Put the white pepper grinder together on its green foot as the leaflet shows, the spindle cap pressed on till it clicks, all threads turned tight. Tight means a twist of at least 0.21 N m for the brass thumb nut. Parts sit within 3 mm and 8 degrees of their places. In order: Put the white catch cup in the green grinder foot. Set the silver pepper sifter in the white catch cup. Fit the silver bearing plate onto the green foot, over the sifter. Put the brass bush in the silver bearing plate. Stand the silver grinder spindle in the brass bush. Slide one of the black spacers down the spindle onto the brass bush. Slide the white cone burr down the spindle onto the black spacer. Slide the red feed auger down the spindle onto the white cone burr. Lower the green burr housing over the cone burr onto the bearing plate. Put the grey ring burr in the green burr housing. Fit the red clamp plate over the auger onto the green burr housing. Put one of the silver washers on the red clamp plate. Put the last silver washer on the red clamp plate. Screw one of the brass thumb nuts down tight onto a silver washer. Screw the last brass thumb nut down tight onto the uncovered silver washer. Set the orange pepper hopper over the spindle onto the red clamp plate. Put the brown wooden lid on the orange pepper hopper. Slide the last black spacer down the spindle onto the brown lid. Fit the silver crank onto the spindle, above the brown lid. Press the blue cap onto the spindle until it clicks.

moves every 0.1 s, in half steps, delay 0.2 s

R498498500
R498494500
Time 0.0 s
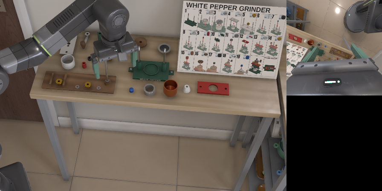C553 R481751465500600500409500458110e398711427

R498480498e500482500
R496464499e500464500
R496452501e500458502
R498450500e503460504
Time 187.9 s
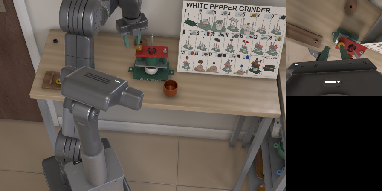C553 R489802542500600500590500543037e458697467

R407534474500464500500
R409534474500464502500
R409536474500464502500
R407536474500464500500
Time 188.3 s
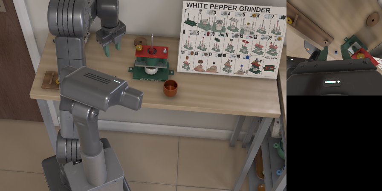C553 R469810536501600500574499567042e451695464

R407534474500462500500
R409534474500462502500
R411536473500464502500
R409536474500464502500
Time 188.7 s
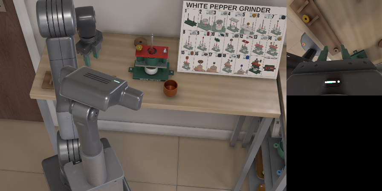C553 R451817532501600500555499583042e443695464

R409534474500464502500
R417534476500466500500
R430534478500472500500
R449528484498480502500
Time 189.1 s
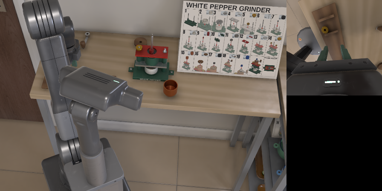C553 R428826526500600500526499597042e434697465

R468522489498486502500
R485510496
hold
hold
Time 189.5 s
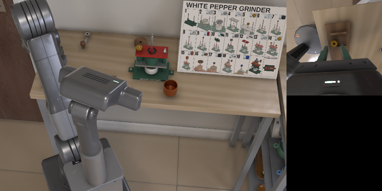C553 R416833523500600500509500600042e426700468

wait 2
R500500498
hold
R502500498
hold
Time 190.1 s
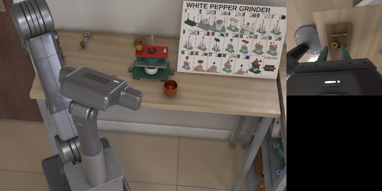C553 R415833523500600500508500600042e426700468

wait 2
R502504500502496500500
R502510500502492500500
R502518498500488500500
R500524500500488500500
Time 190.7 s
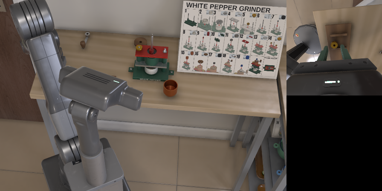C553 R416834523500600500506500600042e426700469

R500524500500492500500
R502518498
hold
hold
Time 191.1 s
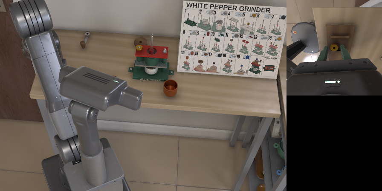C553 R416839523500600500499500600042e424703472

R500498498500500500460
R500500498500500500460
R500500498500500500460
hold
hold
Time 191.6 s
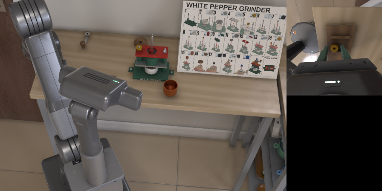C553 R416840523500600500499500600042e423703473

R502498500500500500473
hold
hold
hold
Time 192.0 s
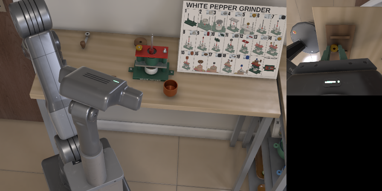C553 R416840523500600500499500600026e423703473

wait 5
R502498498
hold
hold
R500490498
R502478498502498500500
R508462497502492500500
R517448495500484500500
R536438495498478500500
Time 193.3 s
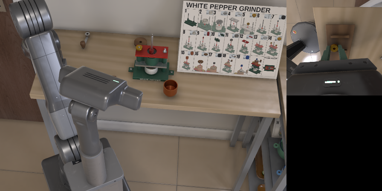C553 R416838523500600500499500600026e424702472

R553434492500474500500
R569436489500470500500
R579440486500468500500
R583442487500470498500
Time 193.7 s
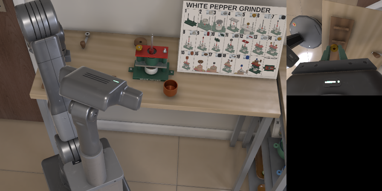C553 R423825522500600501483499598026e432696462

R585442487500470498500
R585442487500468498500
R583444487500468498500
R583444487498470498500
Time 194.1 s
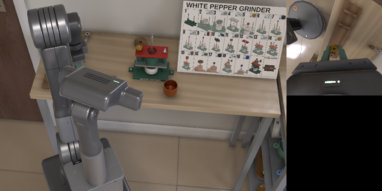C553 R441811519500600501459499591026e443691450

R583444489498470498500
R585448497500468498500
R586456507500468498500
R588466521500468498500
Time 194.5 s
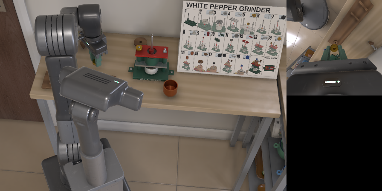C553 R458800516500600500441500581026e449688440

R590474533500468498500
R589480541500470500500
R590482545500470500500
R590482545500468498500
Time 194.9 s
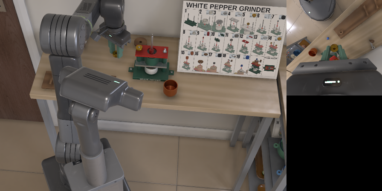C553 R477791519500600500423500564026e453689442

R590482545500468498500
R588482545500470498500
R588484543502470498500
R581488540502468500500
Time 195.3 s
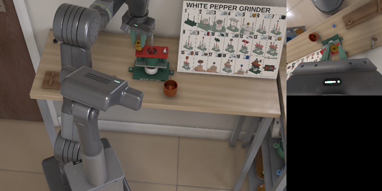C553 R500787530499600500409499540026e460692455

R574498535500468500500
R557520526500470498500
R537542519502470498500
R518560509502472498500
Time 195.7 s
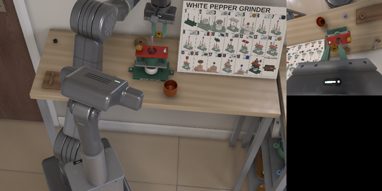C553 R517784538499600500402499520026e469698466

R504568501500476500500
R500556498500482500500
R499538496502490500500
R497518496502496500500
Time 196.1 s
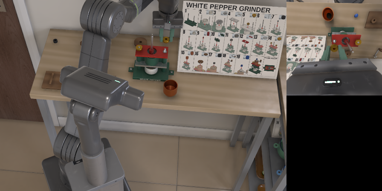C553 R524797542500600500400500496026e474702473

hold
hold
hold
hold
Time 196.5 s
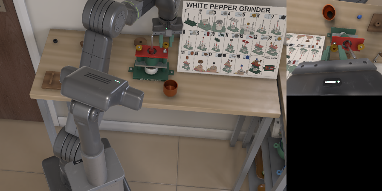C553 R524803542500600501400500491026e475703474

hold
R498498498
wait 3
R497504496
R497510496
R498516498
R500520498
R499518496
